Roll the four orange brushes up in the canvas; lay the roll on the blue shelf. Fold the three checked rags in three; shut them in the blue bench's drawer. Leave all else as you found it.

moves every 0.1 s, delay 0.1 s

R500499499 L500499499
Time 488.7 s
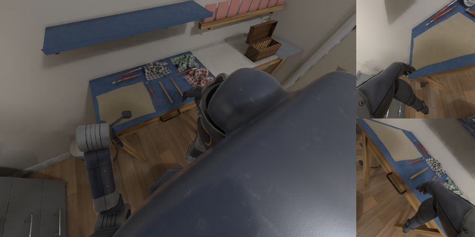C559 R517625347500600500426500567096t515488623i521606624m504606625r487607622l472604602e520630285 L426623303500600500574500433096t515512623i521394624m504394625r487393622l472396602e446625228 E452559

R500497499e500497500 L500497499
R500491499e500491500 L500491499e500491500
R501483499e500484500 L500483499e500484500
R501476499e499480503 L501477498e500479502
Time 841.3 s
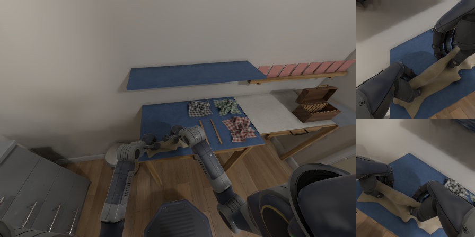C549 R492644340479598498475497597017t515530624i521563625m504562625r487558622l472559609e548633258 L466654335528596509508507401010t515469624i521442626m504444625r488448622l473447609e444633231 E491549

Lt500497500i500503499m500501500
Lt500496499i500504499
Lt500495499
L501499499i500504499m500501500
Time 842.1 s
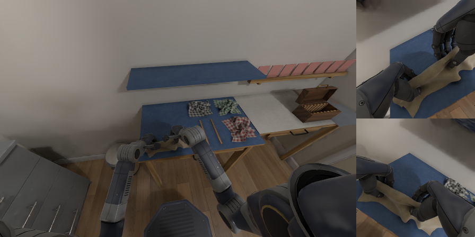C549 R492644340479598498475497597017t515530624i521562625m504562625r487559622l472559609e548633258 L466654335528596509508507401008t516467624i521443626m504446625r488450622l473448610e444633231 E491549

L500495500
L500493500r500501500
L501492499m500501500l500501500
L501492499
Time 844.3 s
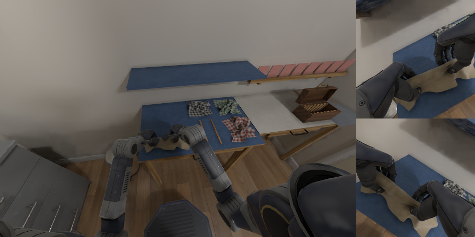C549 R492641340479598500475495597014t515532624i521562625m504562625r487558622l472559609e548632259 L466643336528596510508508401012t515467624i521439625m504440625r487441622l472438609e444633236 E491549

R500482501r500498500l500499500 L500483501501500500500
R500478501502500501500t500502499m500499500 L500479502502500500500l500499500
R500476502503500501500t500503499i499498500m500499500 L500476502502500500500i500501500
R500474502503500500500l500499500 L500473502502500500500
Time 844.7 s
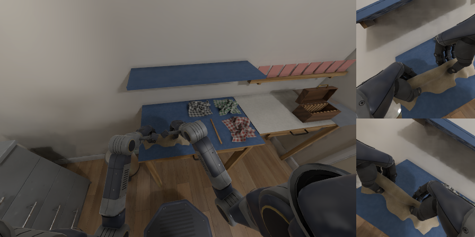C549 R492632341478598504475491596013t515533624i521561625m504561625r487557622l472558609e547632264 L466634337528595512508510401013t515467624i521439625m504440625r487439622l472437609e445633241 E491549

R500470502502500500500 L500471502502500500500t501497500r500505500l500505500
R500469502502500500500i500498499m500499500 L499469503502500501500t501496499i500502499m500501500
R499468503503500500500 L499468503503500501500
R499468503503500501500 L500469503r500502500l500502500
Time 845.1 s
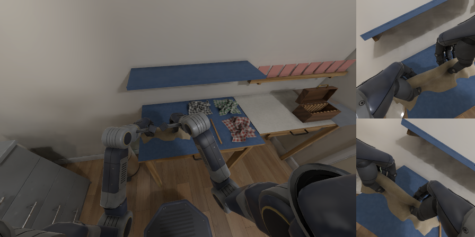C549 R492620342478597507475487596013t515533624i521561625m504560625r487556622l472557609e545630271 L466622338527595515508513401010t515465624i521439625m504441625r487443622l472441610e446632248 E491549

R500468502502500501500r500499500 L500469503502501500500
R500468502502500500500i500498500 L500468503503501500500e506492527
R499468502503500500500 L500468502503500500500t500498500
R499468502503500500500 L500469502502500501500
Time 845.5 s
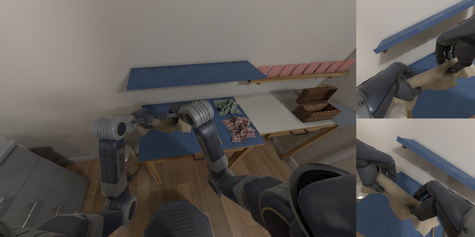C549 R491604344478597512476483595012t515533624i521560625m504560625r487556622l472557609e540624285 L466606340527594519508518402009t515464623i521439625m504441625r487445622l472443610e448628263 E491549

R500468502502499500500 L500469503502500501500
R500468503502499501500e494482526 L500468503502500500500t500499500
R499469503503500501500e494481525 L500468503502500500500
R500469503 L500469503503500500500t500501500i500501500
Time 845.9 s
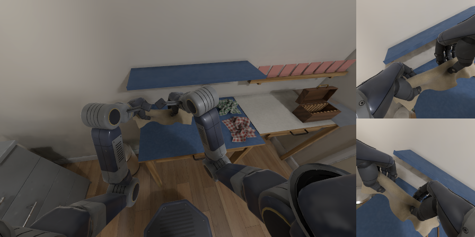C549 R491591346477596515475479595012t515533624i521560625m504560625r487556622l472557609e537619293 L465594342526594522507520402009t515464624i521439625m504441625r487445622l472443610e449623273 E491549

R499468502502500500500 L499469503503500501500
R499468502503500500500 L499469503502500501500
R499470504503500500500 L499470504502500500500
R499471506503500501500 L499472507503500500500
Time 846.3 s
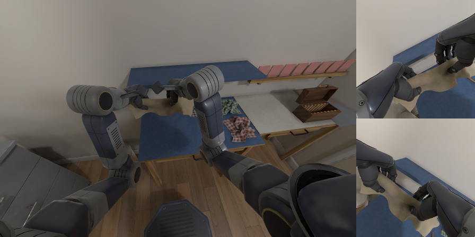C549 R491576348477595519476476594012t515533624i521560625m504560625r487556622l472557609e532606306 L465579344526593526507525403010t515465624i521440625m504441625r487445622l472443610e450612287 E491549

R499473509503500501500 L499475510503500500500
R498476512 L498477513503500501500
R498479516502500500500 L497480517503500501500
R497482519503500500500 L497482520503500500500
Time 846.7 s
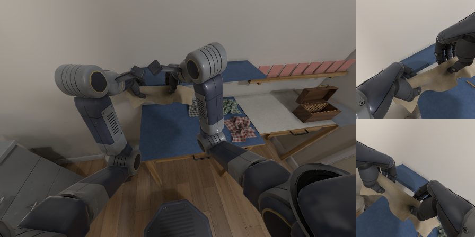C549 R490565354476595522476472593012t515533624i521560625m504560625r487556622l472557609e530597312 L464569351525592530507529404010t515465624i521440625m504441625r487445622l472443610e450604295 E491549

R497485522503500501500 L497485522
R497487525503500501500 L496488525502500500500
R496489527503500501500 L496490527503500500500
R496492528503500501500 L496492528503500500500
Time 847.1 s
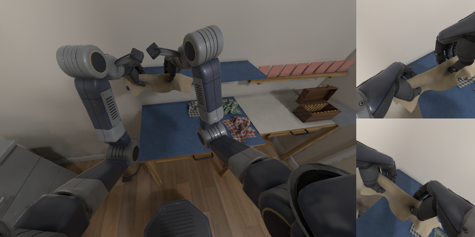C549 R488559365475594525476469592012t515533624i521560625m504560625r487556622l472557609e530592315 L462563362525591532507531405010t515466624i521440625m504441625r487445622l472443610e449598299 E491549

R496493528 L496494528503500500500
R496495528502500500500 L496495528
R496497528 L495497528502500500500
R496498529502501501500r501499499 L495498528
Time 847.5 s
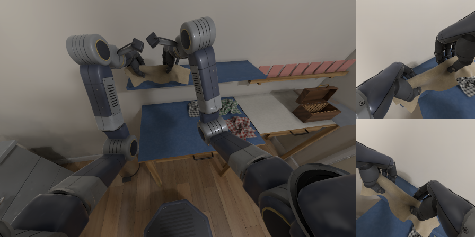C549 R486557379476593527475467591012t515533624i521560625m504560625r487556622l472557609e530588317 L460561376525591534506534406010t515466624i521440625m504441625r487445622l472443610e448594301 E491549

R496500529502501501500 L495500529502499501500
R496501529502500501500 L496501529
R496501529r500499500 L496502529502500500500
R496502529502500500500l500499500 L496502528
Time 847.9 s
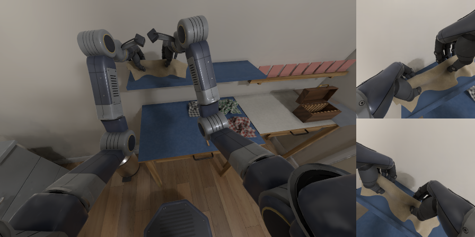C549 R484558393475592529476465591012t515533624i521560625m504560625r488556622l472557609e530584318 L458562390524590536506535407010t515466624i521440625m504441625r487445622l472443610e447589303 E491549

R496502527 L496502527
R496502525 L496501525
R496501522 L496501522
R497501519502501501500 L497501519502500500500
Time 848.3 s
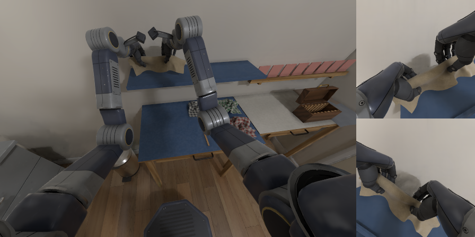C549 R483559405475592530475464590012t515533624i521560625m504560625r488556622l472556609e530578320 L457563402524590536506536407010t515466624i521440625m504441625r487445622l472443610e446583306 E491549

R497501516 L498501516
R498500514501500500500 L498501513
R499500511 L498500510
R499500508 L499500508
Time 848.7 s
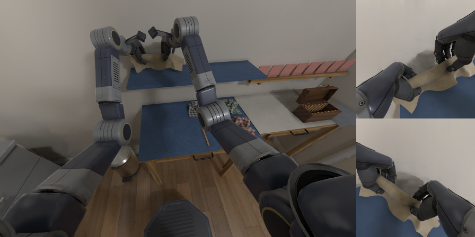C549 R481560412475592531476463590012t515533624i521559625m504560625r488556622l472556609e529574321 L455564409524590537506537407010t515466624i521440625m504441625r487445622l472443610e445580307 E491549

R499499504 L500499505
R500499502 L500499502
hold
hold
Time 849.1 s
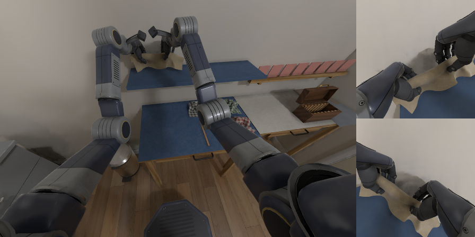C549 R481560414475592531476463590012t515533624i521559625m504560625r488556622l472556609e529573321 L455564411524589537506537407010t515466624i521440625m504441625r487445622l472443610e445578307 E491549

hold
hold
hold
hold
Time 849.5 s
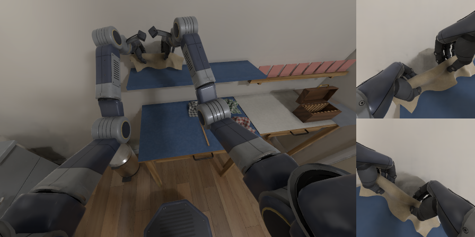C549 R481560414475592531476463590012t515533624i521559625m504560625r488556622l472556609e529573321 L455564411524589538506537407010t515466624i521440625m504441625r487445622l472443610e445578307 E491549

hold
hold
hold
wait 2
E503486
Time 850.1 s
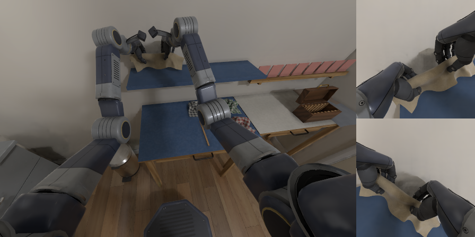C549 R481560414475592531476463590012t515533624i521559625m504560625r488556622l472556609e529573321 L455564411524589538506537407010t515466624i521440625m504441625r487445622l472443610e445578307 E491549

E510460
E517432
E520419
L500499498 E518427
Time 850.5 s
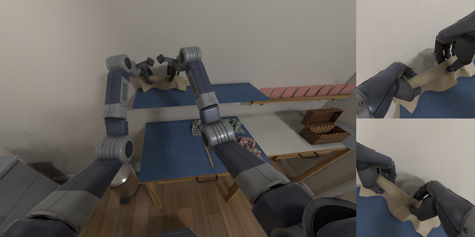C538 R490564412476592532480463591012t515533624i521559625m504560625r488556622l472556609e533577317 L464568410526589536502537407010t515466624i521440625m504441625r487445622l472443610e448582307 E494538

E511453
hold
hold
hold
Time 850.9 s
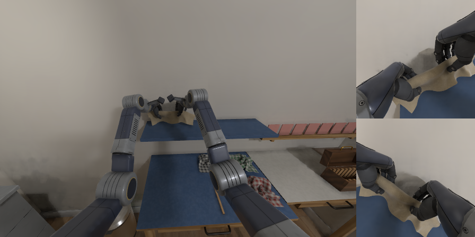C526 R499568410478592533485463592012t515533624i521559625m504560625r488556622l472556609e537581313 L473572409528589535497537407010t515466624i521440625m504441625r487445622l472443610e452586308 E497526

hold
hold
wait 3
R501499499501500500500 L501499498501500500500
L502499499
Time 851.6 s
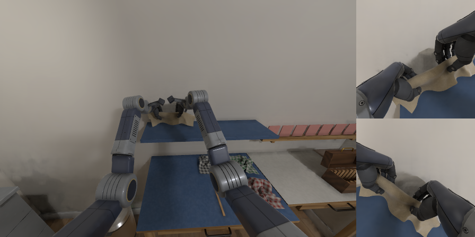C526 R499568410478591534485462591012t515533624i521559625m504560625r488556622l472556609e537582313 L473572409528589536497538407010t515466624i521440625m504441625r487445622l472443610e452587308 E497526

R503500499502500500500 L503500500502500500500
R504500500504500500500 L504500500504500500500
R506500501505500501500 L506500501505500501500
R507500501505500501500 L507499502505500501500
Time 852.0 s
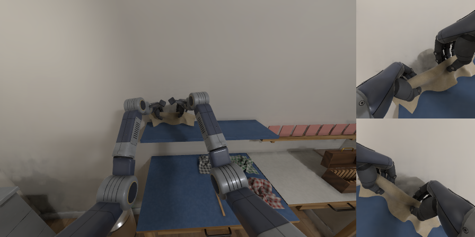C526 R500569411478590537485459590012t515533624i521559625m504560625r488556622l472556609e538583313 L474572410528588539497541409010t515466624i521440625m504441625r487445622l472443610e453588307 E497526

R507501501506500500500 L507500502506500500500
R507501502507500500500 L507501502507500500500
R508501502506500501500 L508501503507500500500
R508500502506500501500 L508501503506500500500
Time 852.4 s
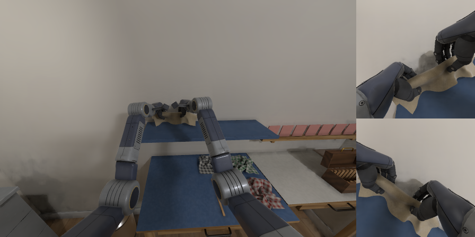C526 R504569413477586546485450585012t515533624i521559625m504560625r488556622l472556609e541590312 L478573413527583548497551414010t515466624i521440625m504441625r487445622l472443610e455593305 E497526

R508501502507501500500 L508500503506500500500
R508501502507501500500 L508501502507500500500
R507502501506500500500 L507502502507500501500
R506504501506500501500t501503500 L506503501507500501500
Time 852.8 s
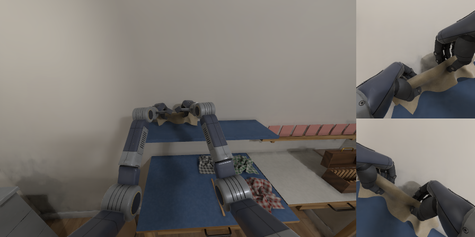C526 R507570415477580555485442580012t515533624i521559625m504560625r488556622l472556609e543595310 L481573415527578556497559419010t515466624i521440625m504441625r487445622l472443610e456596304 E497526

R504507499507500501500 L504507499506500500500
R502511496506500500500i500498500m500499500 L502510497506500500500
R501511493505500500500t500504499 L501511494505500500500
R501510490503500500500r500498500l501499500 L501510490503500500500
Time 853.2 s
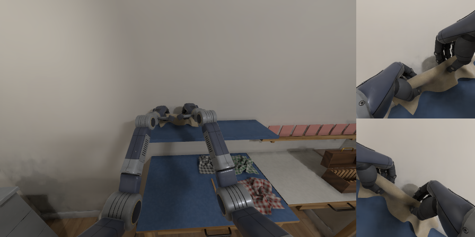C526 R509574414476575562486434574011t515533624i521559625m504559625r488556622l472556609e544603306 L482577414526573563497566425010t515466624i521440625m504441625r487445622l472443610e456603300 E497526

R500509487502500500500i500498499m500499500 L501509487
R500507485 L501508485
R501506485498500500500r500498499 L500506485499500500500
R501505486497500500500 L500505485497500500500
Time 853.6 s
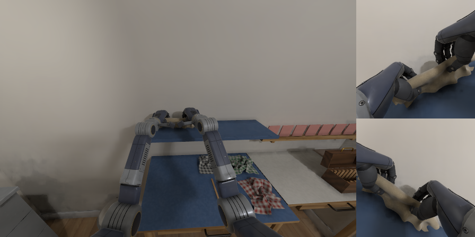C526 R509578408476575562486434574011t515533624i521558625m504558625r487555622l473556609e545609303 L483581409526573563497566425010t515466624i521440625m504441625r487445622l472443610e456609296 E497526

R500504487496500500500m500499500 L500504486496500500500
R500503487495500500500 L500503487495500500500
R501502489495500500500 L500502489495500500500
R501501492496500499500e504497502 L501502491496500500500
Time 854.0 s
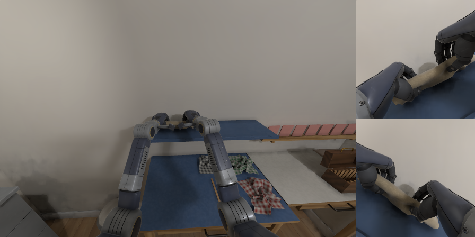C526 R509580404476578558486438577010t515533624i521558625m504558625r487555622l473556609e545610302 L483583404526577559497562421010t515466624i521440625m504441625r487445622l472443610e456611295 E497526

R500500495497500499500 L501501494497500500500
R500500496 L500500496
Ri500499500
hold
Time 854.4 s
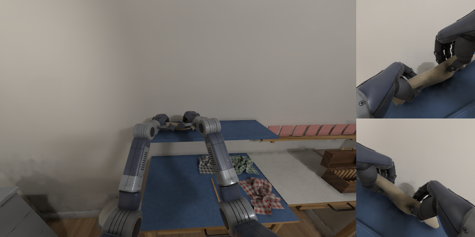C526 R509581402477580555485441580010t515533624i521558625m504558625r487555622l473556609e546610302 L483584402526579556497559419010t515466624i521440625m504441625r487445622l472443610e457611295 E497526

Rt500503500
hold
Rr500498499l500499500
Rr500497499
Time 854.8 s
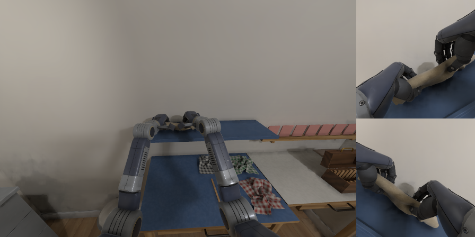C526 R509580402477580555485441580010t515533625i521558625m504558625r487555622l473556609e546610302 L483584402526579556497559419010t515466624i521440625m504441625r487445622l472443610e457611295 E497526

hold
Rl500499500
R500499498498500500500t500503499 L500499497499500499500
R500500496496500500500 L500499496497500499500
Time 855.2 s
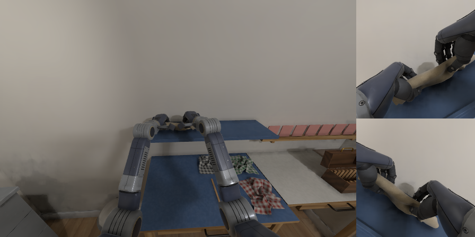C526 R509581402477581555485442580011t515532625i521558625m504558625r487554622l473554609e546610302 L483584402526579556497559419010t515466624i521439625m504441625r487445622l472443610e457611295 E497526

R500500494494500500500 L500500495494500500500
R500501493492500500500 L500500494491500500500
R500502493490500499500 L500501492490500499500
R500503493489500499500 L500501492489500499500
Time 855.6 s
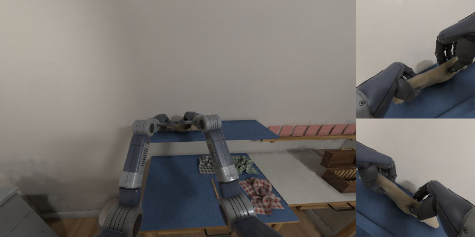C526 R509582399477587544485452587011t515532625i521558625m504558625r487554622l473554609e545606304 L483585399527585546498548412010t515466624i521439625m504441625r487445622l472443610e457608297 E497526

R500502494489500499500 L500500494489500500500
R500502497489500499500 L500499496489500500500
R500503498489500499500 L500500497489500499500
R499504498489500499500 L500500498489500499500
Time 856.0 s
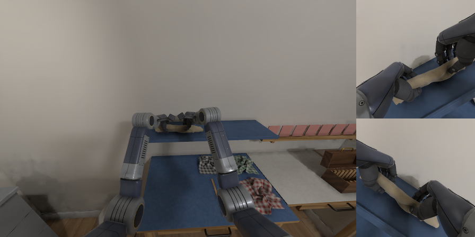C526 R510582398478593531485466593011t515532625i521559625m504558625r487554622l473554609e545602307 L483586397528591532498534406012t515467624i521439625m504441625r487445622l472443610e458603300 E497526

R499504499489500500500 L500500499489500500500
R500504501489500500500 L500500500490500500500
R500503502489500499500r501499500 L500500500490500499500
R499504502490500499500 L500499500491500499500
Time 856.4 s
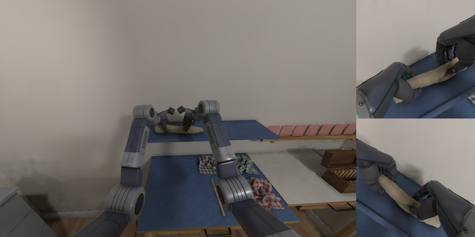C526 R510584398479597513484484597011t515532625i521559625m504558625r487554622l473554609e543591312 L483587397529595515498516401012t515467624i521439625m504441625r487445622l472443610e458593305 E497526

R499504501493500500500 L500499501494500500500
R500503500496500500500 L500499500496500500500
hold
hold
